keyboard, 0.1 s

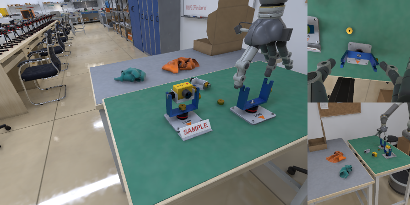R 320 243 521, 1 100 0, 89 -1 45, 119, tips 0 -75 177, 30 125 157, 0 68 178, -30 125 157. Camera 384, -4 52 85, 100 8 0

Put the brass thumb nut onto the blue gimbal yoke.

> a15 f13 w11 q6 x18 thumb 0 2 0 middle 0 -4 0
